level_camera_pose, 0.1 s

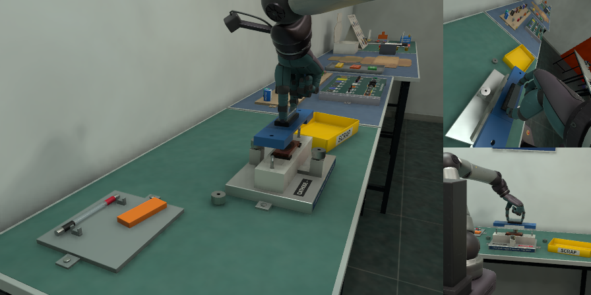R 134 196 706, 0 100 0, 44 0 90, 38, tips 15 10 124, 15 83 125, 6 44 63, -10 41 57, -22 41 52. Camera 346, 0 36 93, 100 0 0
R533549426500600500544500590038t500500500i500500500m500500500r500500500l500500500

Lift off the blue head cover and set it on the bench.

R525545433500600500544500590023t502526496i502476496m500501499r499501499l500501499
